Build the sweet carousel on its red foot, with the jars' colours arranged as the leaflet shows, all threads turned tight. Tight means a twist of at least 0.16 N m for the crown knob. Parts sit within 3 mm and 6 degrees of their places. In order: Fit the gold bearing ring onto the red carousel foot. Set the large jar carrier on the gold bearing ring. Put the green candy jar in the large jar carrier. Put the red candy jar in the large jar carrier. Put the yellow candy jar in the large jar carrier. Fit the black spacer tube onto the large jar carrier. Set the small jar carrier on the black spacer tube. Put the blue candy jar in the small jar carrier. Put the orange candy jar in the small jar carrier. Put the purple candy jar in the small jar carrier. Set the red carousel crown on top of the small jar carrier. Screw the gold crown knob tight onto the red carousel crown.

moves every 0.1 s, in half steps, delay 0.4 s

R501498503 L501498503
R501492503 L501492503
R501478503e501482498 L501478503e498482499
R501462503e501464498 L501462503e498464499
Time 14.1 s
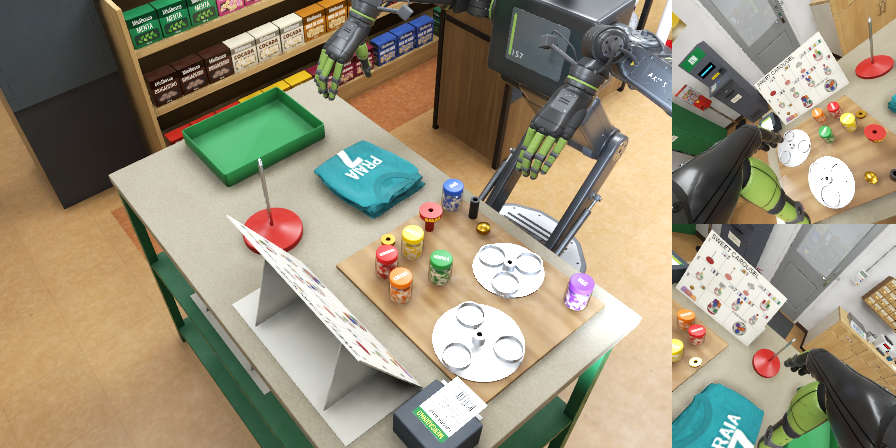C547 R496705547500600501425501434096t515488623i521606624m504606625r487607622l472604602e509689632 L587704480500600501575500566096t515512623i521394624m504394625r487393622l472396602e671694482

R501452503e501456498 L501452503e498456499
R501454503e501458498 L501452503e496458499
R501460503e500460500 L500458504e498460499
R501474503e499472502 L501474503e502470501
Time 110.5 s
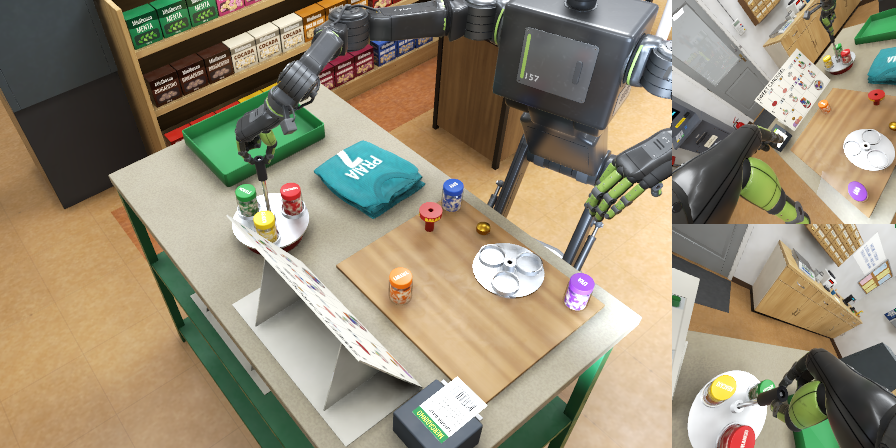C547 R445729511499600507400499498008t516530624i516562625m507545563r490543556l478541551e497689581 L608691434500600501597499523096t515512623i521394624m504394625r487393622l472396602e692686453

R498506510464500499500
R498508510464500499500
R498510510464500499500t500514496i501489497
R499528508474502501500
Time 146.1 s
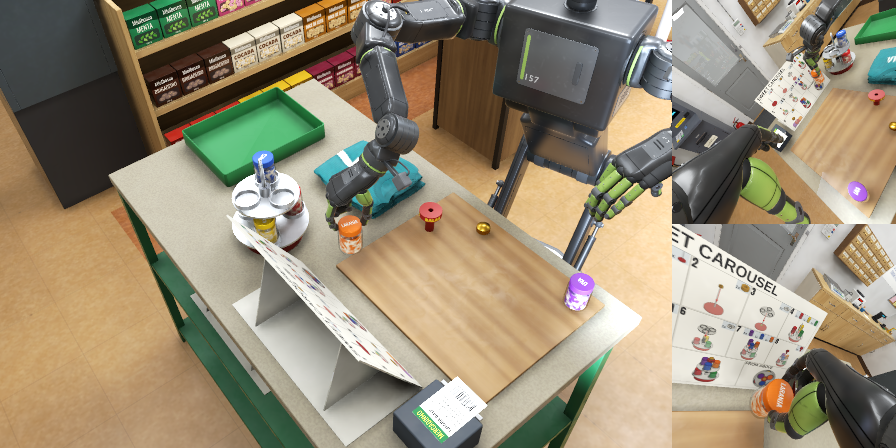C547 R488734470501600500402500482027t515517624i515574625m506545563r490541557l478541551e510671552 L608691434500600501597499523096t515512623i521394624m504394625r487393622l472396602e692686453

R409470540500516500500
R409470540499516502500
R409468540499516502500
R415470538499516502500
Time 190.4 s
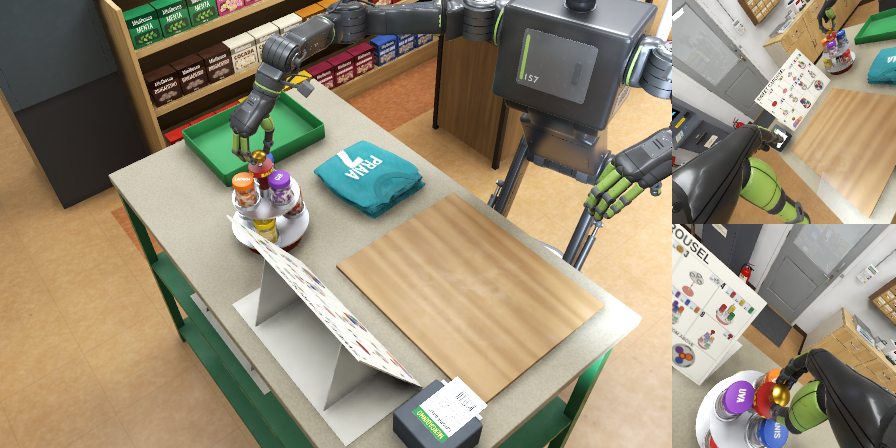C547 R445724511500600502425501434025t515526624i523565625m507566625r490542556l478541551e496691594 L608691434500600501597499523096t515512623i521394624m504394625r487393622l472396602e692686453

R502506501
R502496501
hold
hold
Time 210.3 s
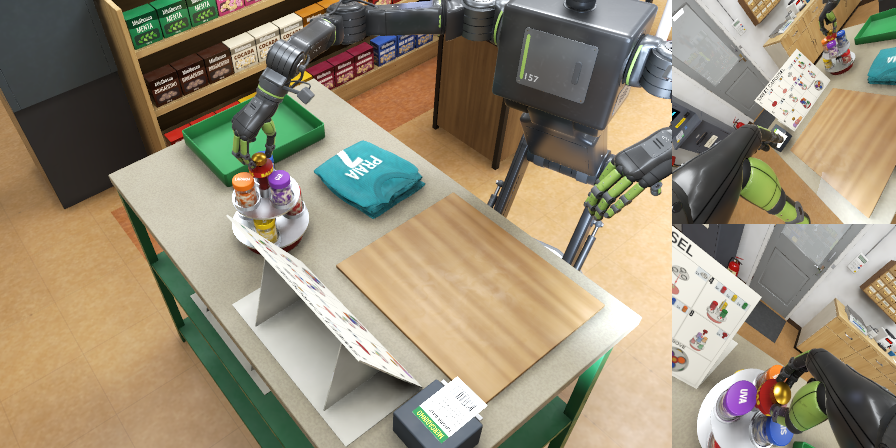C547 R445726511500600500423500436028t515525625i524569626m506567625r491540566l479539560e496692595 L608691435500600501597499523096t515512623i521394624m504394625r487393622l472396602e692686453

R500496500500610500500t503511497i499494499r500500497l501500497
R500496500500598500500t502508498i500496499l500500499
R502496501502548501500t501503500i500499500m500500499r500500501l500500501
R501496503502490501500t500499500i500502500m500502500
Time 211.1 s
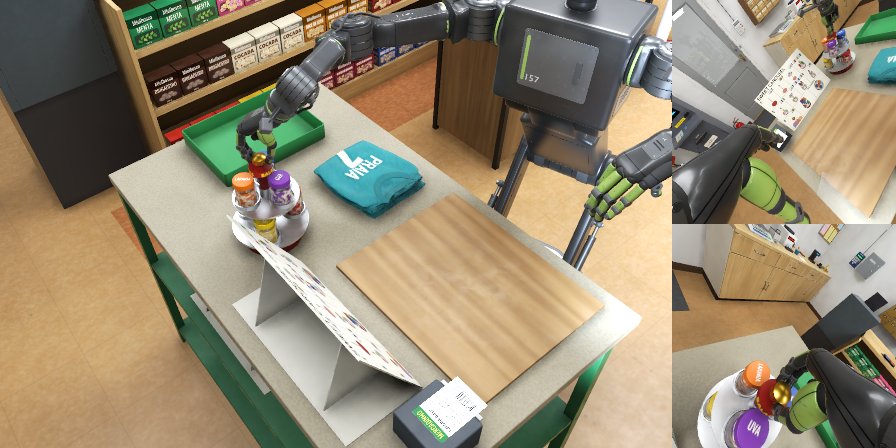C547 R445726511500600500406500533026t513527624i523568625m506567624r490540563l479539557e499689574 L608691434500600501597499523096t515512623i521394624m504394625r487393622l472396602e692686453

R502498501499402502500
R500496500497430501500t501499500i500498500m500501501
R499498502498502499500t501504499i500498499m500497500
R501500503498568499500t501510497i500496498m500494498r500500497l500500498
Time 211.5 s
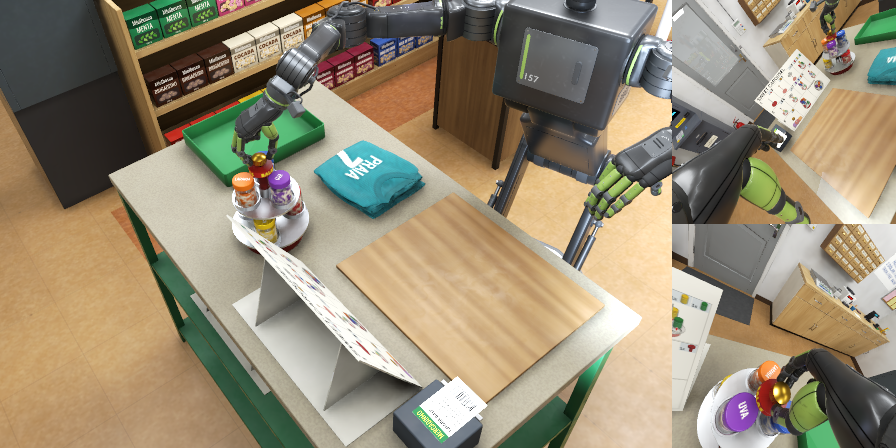C547 R445726511501600501408501460029t514526624i524570625m506569625r490540564l479539558e496691592 L608691435500600501597499523096t515512623i521394624m504394625r487393622l472396602e692686453

R504498500500598500500l501500497
R503498499501608498500t503510498i499496499
R501496498501612498500t503511497i499494499m500497499r500500497l501501497
R500498500500604500500t503509498i499495499l500500498
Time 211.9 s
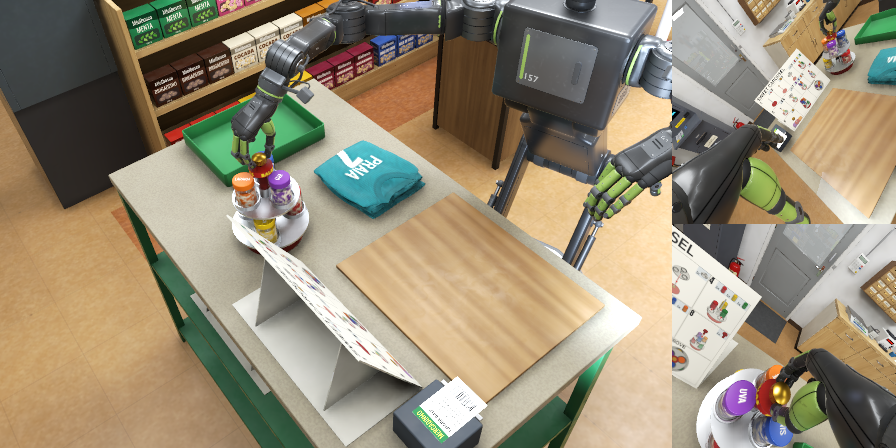C547 R445726512500600500411500455025t514528624i524568625m506567625r490540565l479539559e496691593 L608691434500600501597499523096t515512623i521394624m504394625r487393622l472396602e692686453

R502498501501560503500t501504499i500499500m500499500r500500499l500499500
R501496503502502501500t500499500i500502500m500501500r500500502l500500502
R499496504500448500500t501498500i500503500m500502500r500500502l500500502e488514547
R499498504500410500500m500502500
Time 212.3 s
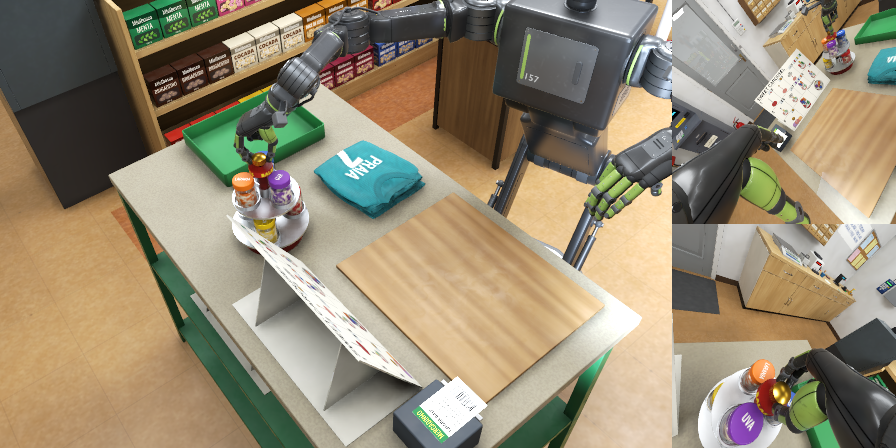C547 R445726511501600499406501533023t513528624i524567625m506566624r491540561l479540555e498689574 L608691434500600501597499523096t515512623i521394624m504394625r487393622l472396602e692686453

R500498504499394502500
R503498503499392502500t502499501i500496501m500502501r499500503l500500503
R501496503499400502500
R500496500497420501500i500499500l500500502
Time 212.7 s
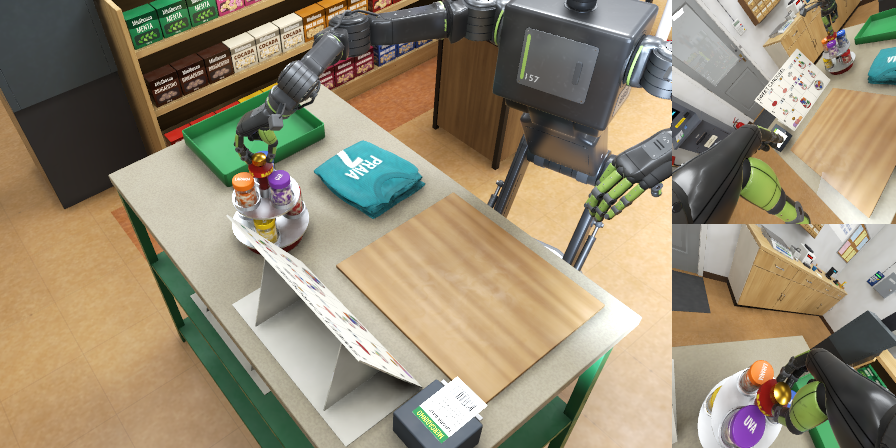C547 R445726511500600500400500503029t513526624i524570625m506568624r491540563l479539557e497691582 L608691434500600501597499523096t515512623i521394624m504394625r487393622l472396602e692685453

R502498501498486499500t501506499i499499499m500497500r500501500
R504500501499558497500t501512497i499496498m500495498r500501498l501500497
R504498500499594497500t501515496i499494498m500493498r500500497
R502498501500608500500r500500497
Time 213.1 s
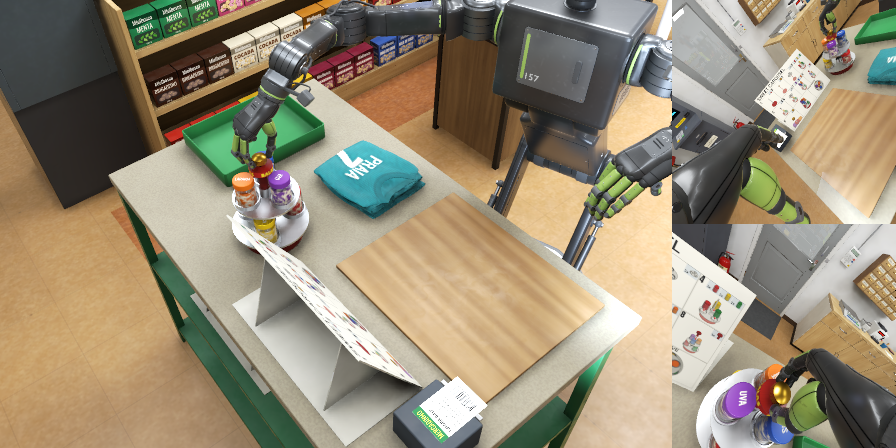C547 R445726511500600500423500436030t515525625i524568626m506570625r490540566l479539560e496693595 L608691434500600501597499523096t515512623i521394624m504394625r487393622l472396602e692685453

R500496500500612500500i499493499m500495499r500500497l501500497
R500496500501608498500t503511497i499494499l500500498
R501498503503570499500t501505499i500498500m500498500r500500499l500500499
R501498503502514501500t501500500i500501500m500501500r500500502l500500502
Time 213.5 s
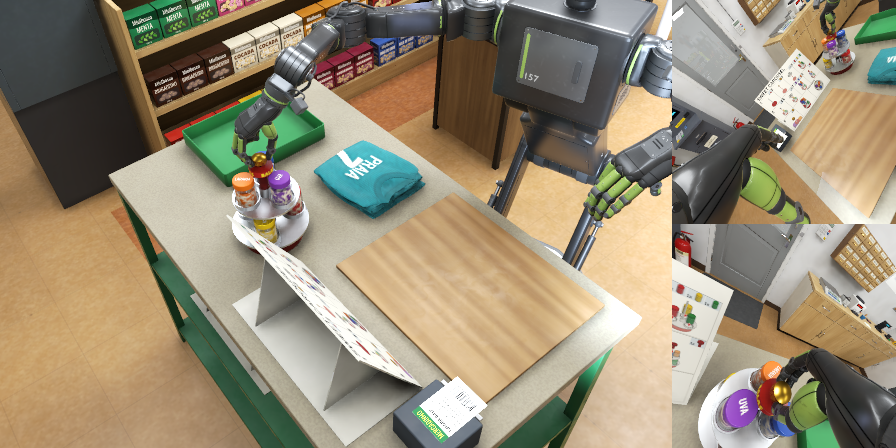C547 R445726511501600499400501490024t514529624i524568625m506567624r490540563l479539557e496691586 L608691434500600501597499523096t515512623i521394624m504394625r487393622l472396602e692685453

R500496504499458502500t501498500i500503500m500503500r500500502
R500498504499416502500
R500498504500396500500
R501498503500390500500t501499500i500498500m500499500r500500503l500500503
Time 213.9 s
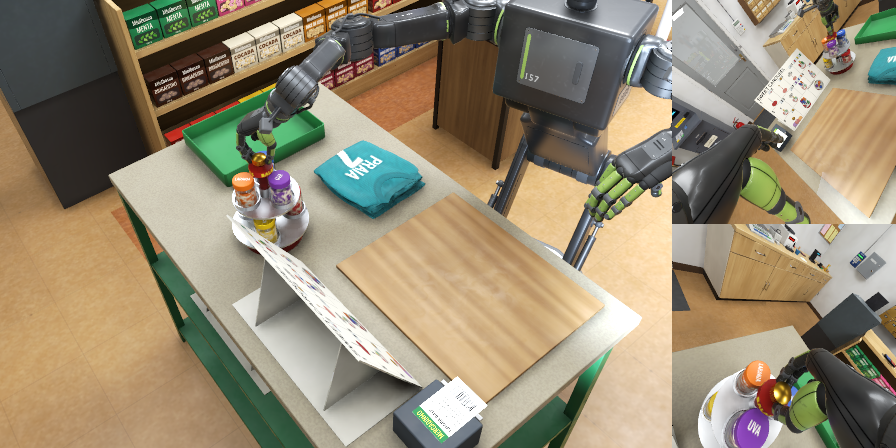C547 R445726511500600500407500537025t513528624i524568625m506567625r490540561l479539556e499690573 L608691434500600501597499523096t515512623i521394624m504394625r487393622l472396602e692685453

R501496503499398502500t501503500i500499500m500499500l500500502
R500496500499412502500t501509498i500496499m500497499r500501500l500501500
R500496500497442501500t501514497i499494499m500495499r500500497l501500497
R502496501497476501500r500500497l501500497
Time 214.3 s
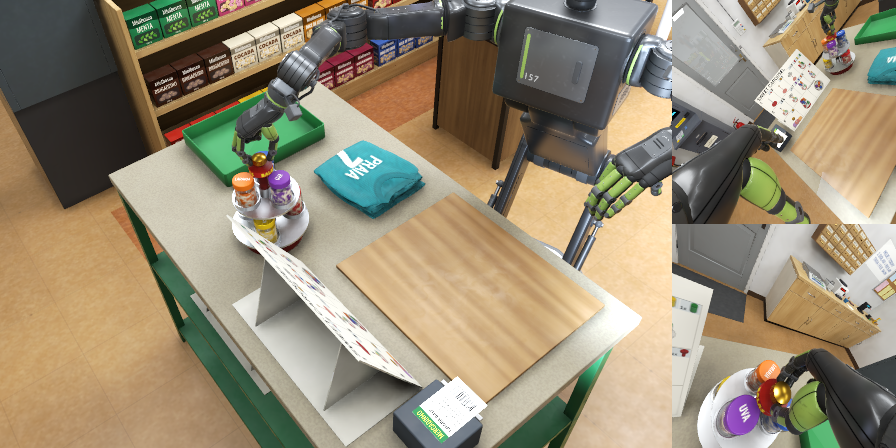C547 R445726511501600500406501467029t515526624i524570625m506569625r490540564l479539558e496692590 L608691435500600501597499523096t515512623i521394624m504394625r487393622l472396602e692685453

Rm500495499r500500497l501501498
Rt500510497i500496499r500500497l501501498
Rt499508498i500497499m500496499l500500498
Rr500500497l500500498
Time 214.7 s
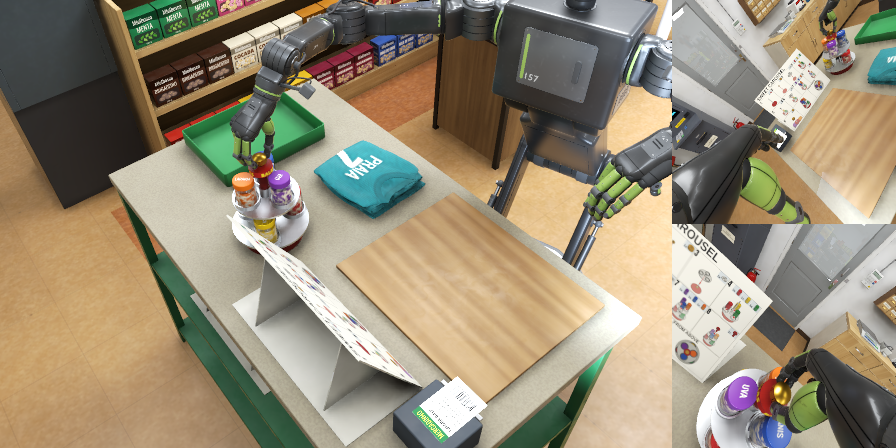C547 R445726511500600500430500429025t516528624i523568625m506568625r490540563l479539557e496693596 L608691434500600501597499523096t515512623i521394624m504394625r487393622l472396602e692685453

R502498501501512498500m500497499l500500498
R502498501501550498500r500501497l500501498e501502481
R502498501501586498500
R502498501500602500500
R501500503500608500500t501510497i499496499m500495498r499501499l500501499
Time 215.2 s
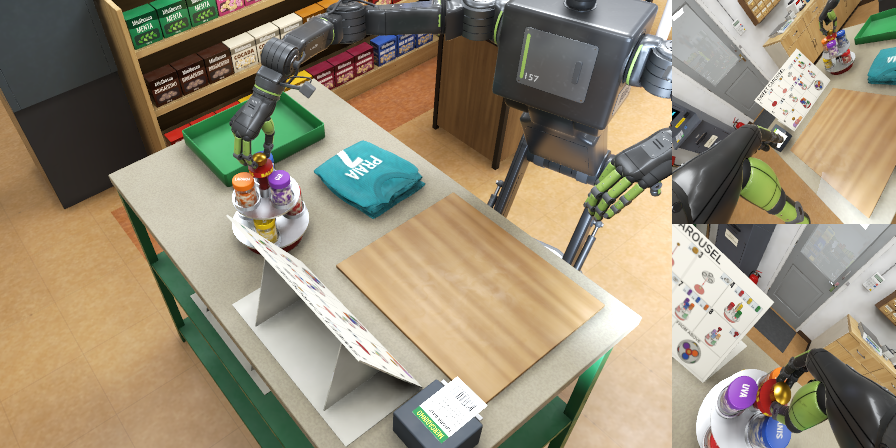C547 R445726511500600500427500432025t516528624i524568625m506568625r490540559l479540554e496693596 L608691434500600501597499523096t515512623i521394624m504394625r487393622l472396602e692685453

R501500503501610498500t502512497m500494498
R501500503503602499500t501510498m500495499r500501499
Rt500503499i500499500m500499500r501500500
R500500504502494501500t500499500i500501500m500502500l500499501
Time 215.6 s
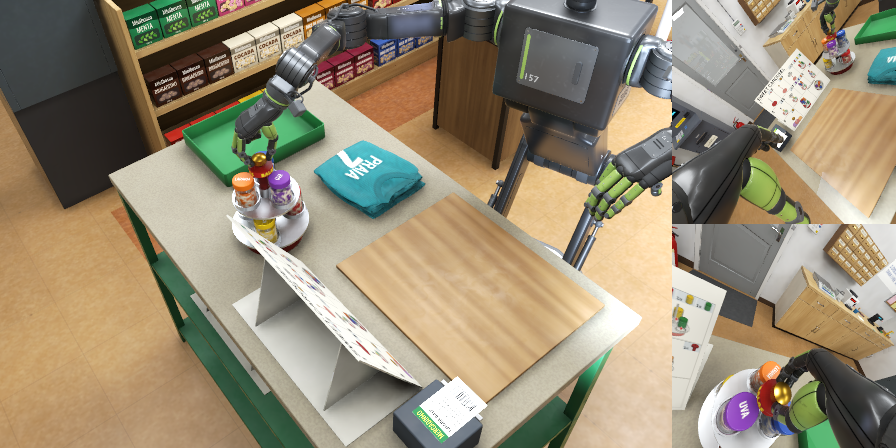C547 R445726511500600499400500496025t514528624i524568625m506568625r490541557l478541552e497692584 L608691434500600501597499523096t515512623i521394624m504394625r487393622l472396602e692686453

R500500506500442500500t500497500i500503500m500503500r500499501
R500498506500408500500m500502500
R500498504500392500500i500501500
R501498503499392502500t501500500i500497500m500496500r500499509l501498507
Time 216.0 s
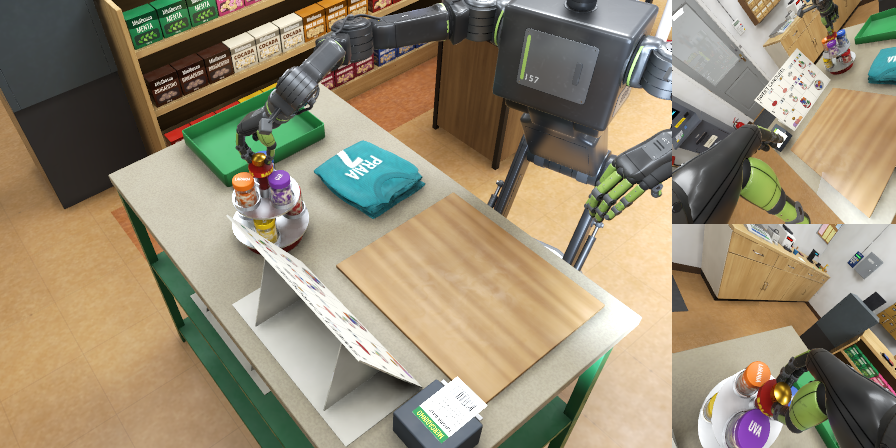C547 R445726511500600500406500535027t514527624i524568625m506569625r491542557l478542552e499690573 L608691434500600502597499523096t515512623i521394624m504394625r487393622l472396602e692686453

R502496501497400501500
R503496499497422501500t501499500i500502500m500499500
R503496499497492501500t500504500i499500500r500501501
R502498501498562499500t500510499i499497500m500498499r500501498l500501498
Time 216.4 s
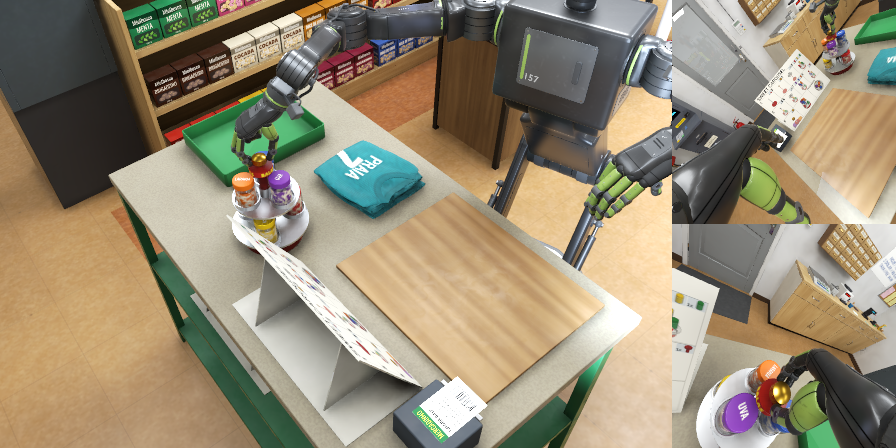C547 R445726512500600501407500463030t514525624i524570625m506570625r490540559l478540554e496692591 L608691435500600501597499523096t515512623i521394624m504394625r487393622l472396602e692686453

R505496498499596497500t501515497i499493499m500495498r500500497l501500497
R503496497501606498500r500500497l501500497
R501496498500610500500t503513496i500492498m500494498r500500497l501501498
R501496498500608500500t504511497i500494499m500495499l500500498
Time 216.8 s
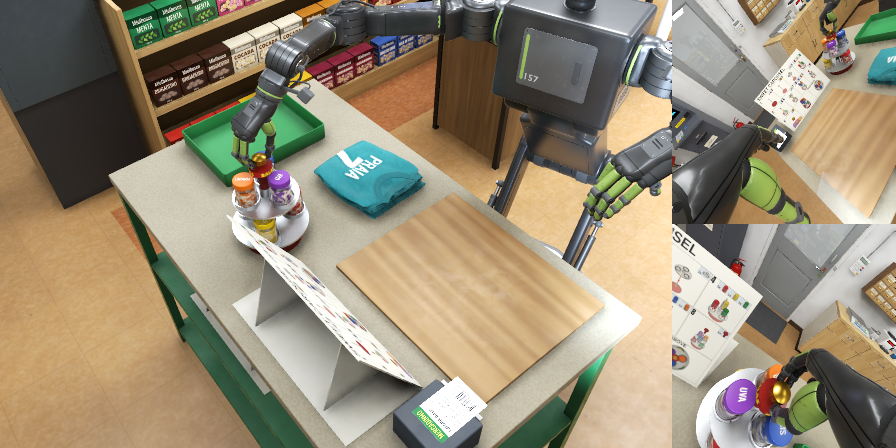C547 R445726512501600500411500454028t514527624i523570625m506568625r490540565l479539559e496693593 L608691435500600501597499523096t515512623i521394624m504394625r487393622l472396602e692686453

R500496500502564501500t502505499i500498500m500499500r499500500l500500499
R502496501501508503500t501500500i499502500m500502500r500500502l500499501
R499496502499452502500t501498500i499504500m500504500
R499496502500414500500t501498500
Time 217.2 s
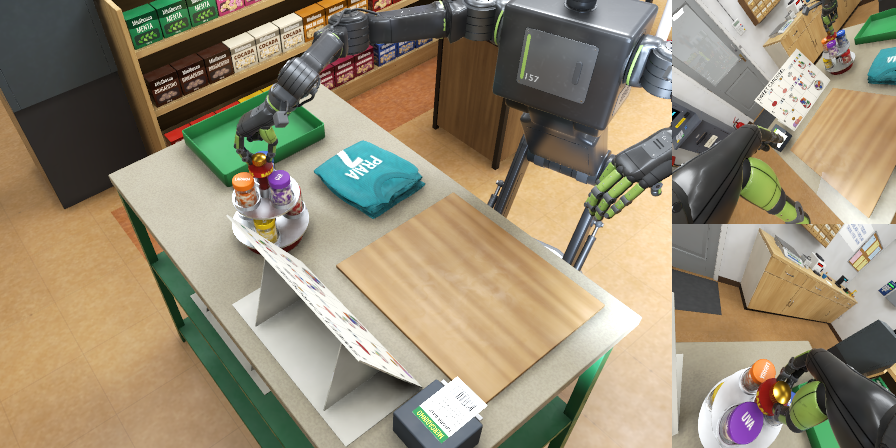C547 R445726511501600499405501532023t512528624i524567625m507566624r491540561l479540555e498690574 L608691434500600501597499523096t515512623i521394624m504394625r487393622l472396602e692686453

R501496503500420500500
R500498504499444502500i500499500m500499500
R502498501499460502500m500499500
R502498501500464500500
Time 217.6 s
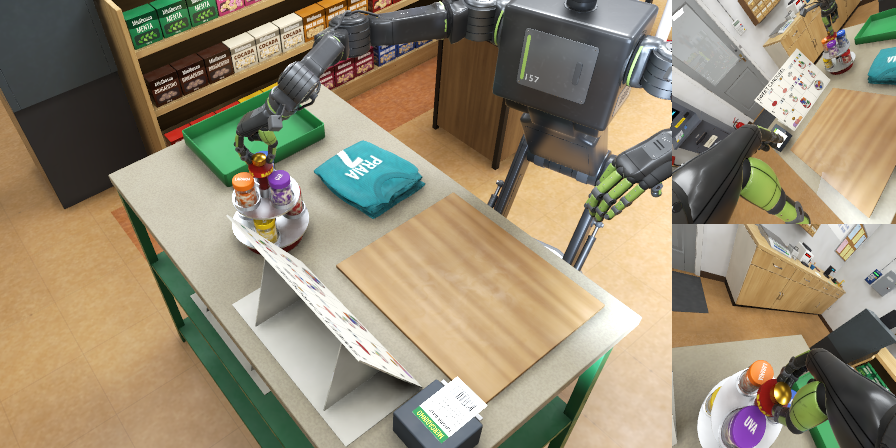C547 R445726511500600500400500506030t513526624i523571625m507569624r491540563l479539556e497691581 L608691434500600501597499523096t515512623i521394624m504394625r487393622l472396602e692686453

R502496501500464500500
R501496503497462501500t502502500i501498500m500498501r499500503l500500503
R501498503498448499500i501496500m500497501
R501498503500436500500t502500500i501500500m500501500
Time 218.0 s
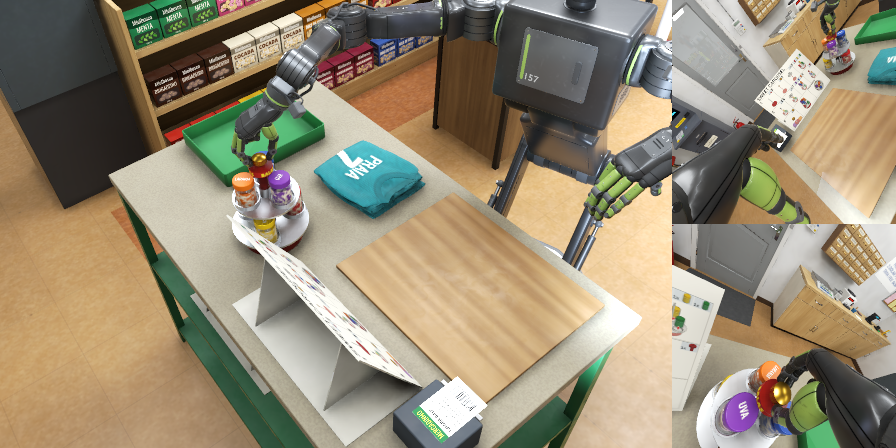C547 R445726511500600501404500471029t513526624i523570625m507569624r491540563l479539556e496692590 L608691434500600501597499523096t515512623i521394624m504394625r487393622l472396602e692686453

R501498503500482500500t501505499i500499500m500499499r500500499l500501500
R504498501500552500500t500510498i499497499m500497498r500500497l501500498
R504498500500594500500t500511498i499495499m500496499
R503498499500608500500t501507498r500500497l501500497
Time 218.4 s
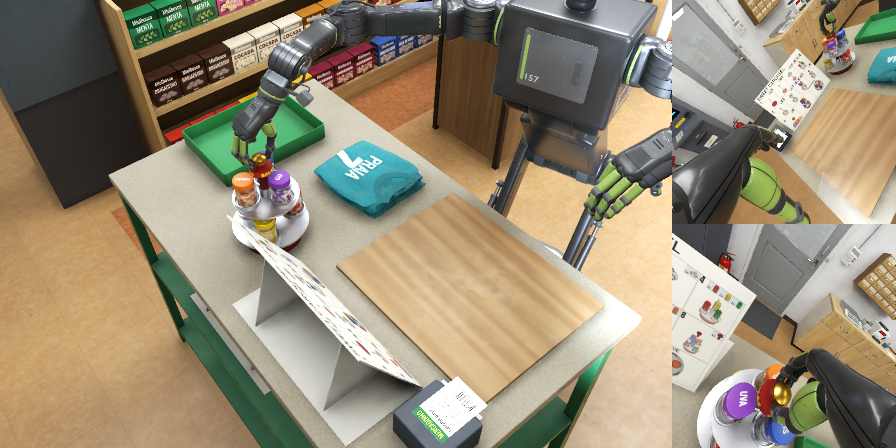C547 R445726511501600500423501437027t515526624i524568625m507568625r490540566l479539559e496693595 L608691434500600501597499523096t515512623i521394624m504394625r487393622l472396602e692686453

R501498498500610500500t502508498r500500497
R500498500500610500500t503509498i499495499m499497499
R502496501500574500500t502505499i500498499m500499499r500500499
R501498503502518501500t501500500i500501500m500501500r500500502l500500501
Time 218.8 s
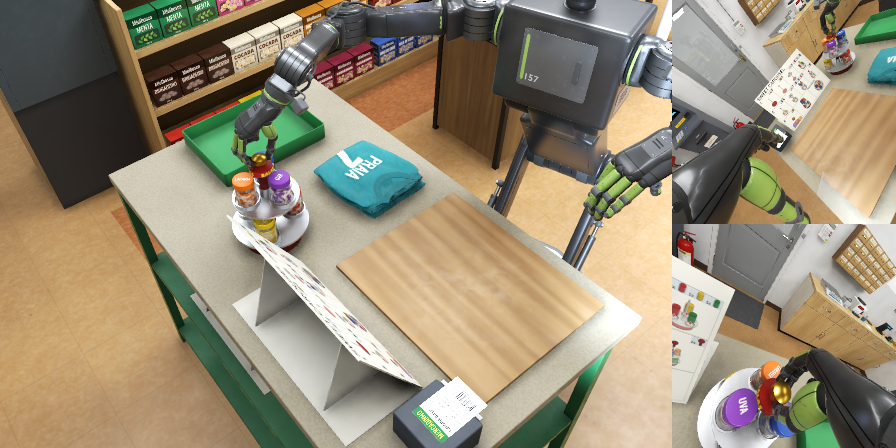C547 R445726511501600500401501489024t513529624i524568625m507567624r490540563l479539557e496691586 L608691434500600501597499523096t515512623i521394624m504394625r487393622l472396602e692686453

R500498504502462501500t501498500i500503500m501503500
R499496504499418502500t501498500e484516573 Le500500500
R500496504499398502500
R500496504499392502500t502499501m500501501r500500502l500500502
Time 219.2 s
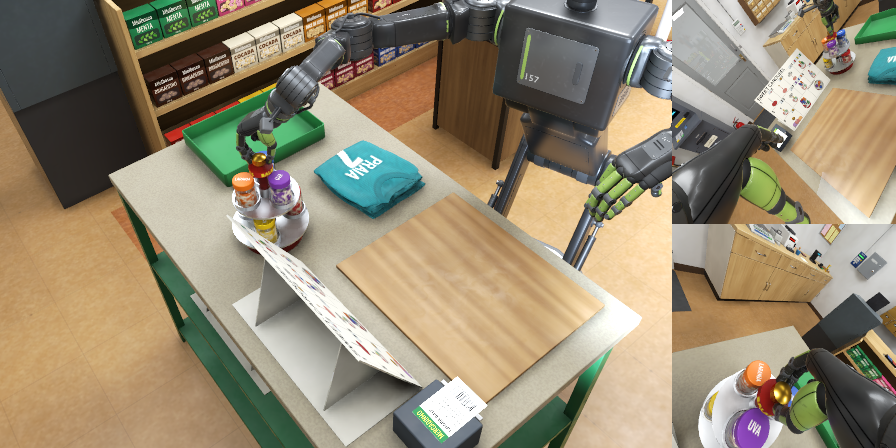C547 R445726511500600500407500538025t512528624i524568625m506567624r490540562l479539556e499690573 L608691434500600501597499523096t515512623i521394624m504394625r487393622l472396602e692686453

R501496503499398502500i500496500m499497501r500500503l500500503
R502496501499410502500
R500498500497462501500m500496500
R502498501498540499500t501505499i499500500m500499499
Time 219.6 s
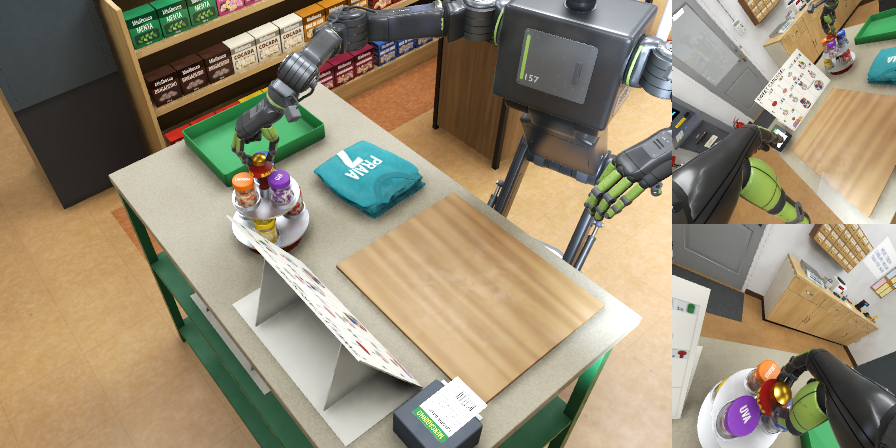C547 R445726511500600500405500469030t513525624i524571625m507570624r490540564l479539557e496692590 L608691435500600501597499523096t515512623i521394624m504394625r487393622l472396602e692685453

R504498501501588498500t501510498i499498500m500498499r500500498l500500498
R504498501501604498500t501514497i499496499m500496498r500500497l501500497
R503498499500610500500t502513496i500495498m500495498
R501498498500612500500i500494498r500500497l501501497
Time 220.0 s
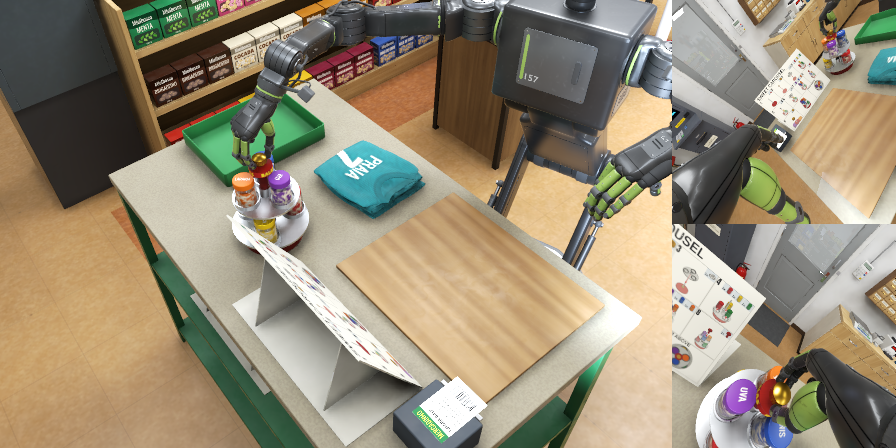C547 R445726511500600500419500441028t515525625i524568625m506567625r490540566l479539560e496693595 L608691434500600501597499523096t515512623i521394624m504394625r487393622l472396602e692685453

R500496500500584500500t502506498i500497499m500498499r500500499l500500499
R500496500502530501500t501501500i500501500m500500501r500500501l500500501
R499496502502474501500t501498501i499503501m500503501
R499496504500428500500t501497501i499504501m500504501
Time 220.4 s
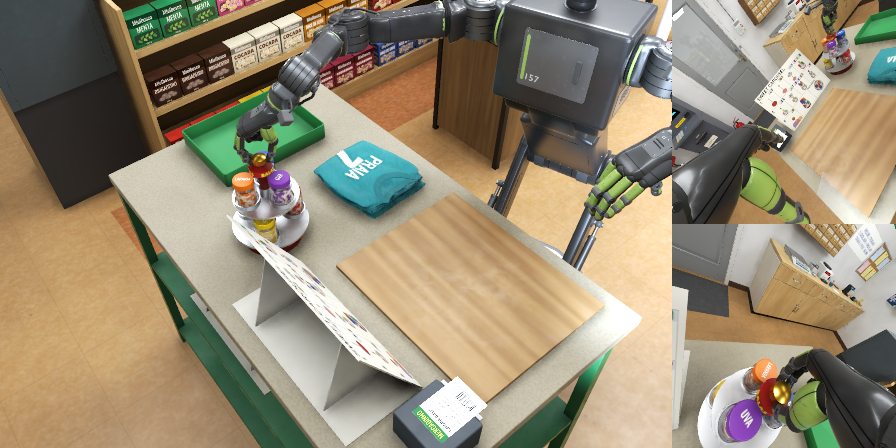C547 R445727511501600499403501525023t513529624i524567625m506566624r490540563l479539556e498691576 L608691434500600501597499523096t515512623i521394624m504394625r487393622l472396602e692685453

R500496504500400500500t501498500
R500496504499392502500i500501500
R501496503497394501500t502503500i501498500m500499500r500500502l500500502
R501498503497406501500t502508499i501496499m500496499r500500501l500500501
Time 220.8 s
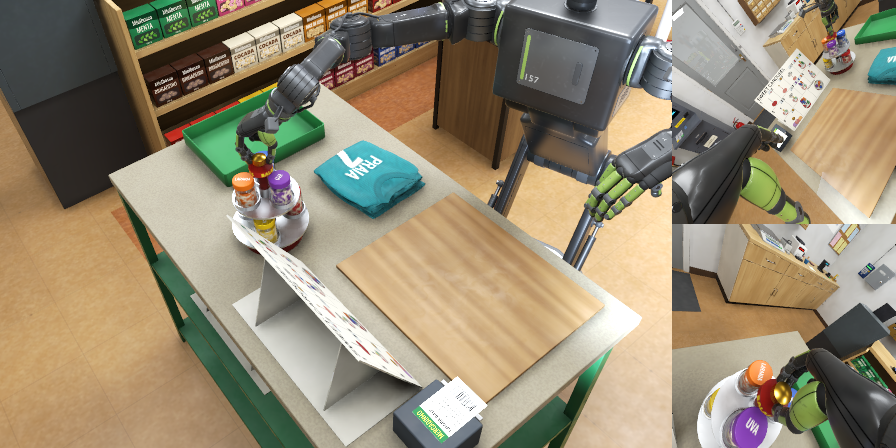C547 R445726511500600500401500514029t513526624i523570625m506569625r490540564l479539557e497691579 L608691434500600501597499523096t515512623i521394624m504394625r487393622l472396602e692685453

Rt502513498i500494499m500494499r500501498l500500499
R500498500498524499500t501514496i499493498m500493498r500500497l501500497
R503498499501580498500m500495498r500500497
R503498499501604498500t501514496m500495498r500500497l501501498
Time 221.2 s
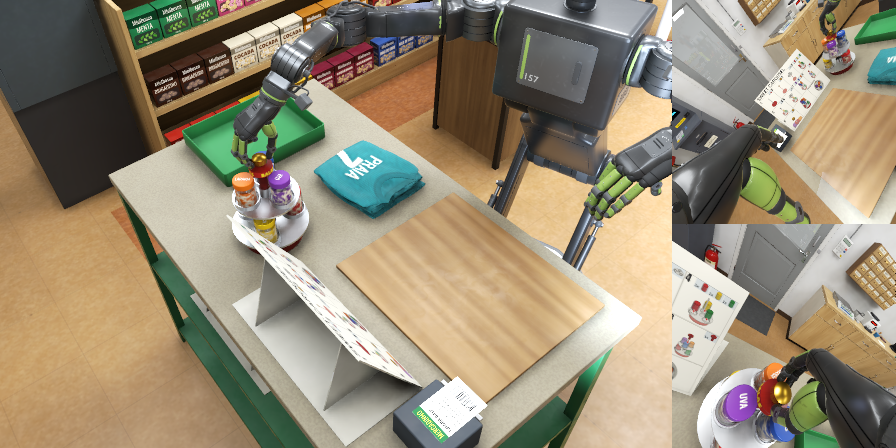C547 R445726511500600500420500440027t515527624i524570625m506569625r490540565l479539559e496693594 L608691435500600501597499523096t515512623i521394624m504394625r487393622l472396602e692685453

R500498500500610500500t503513497i499494499l500501498
R499498502500610500500r500500497l500500498
R501498503500594500500t502509498i500496499m500497499r500500499l500500499
R501498503502544501500t500503500i500499500m500499500r500500501l500500501
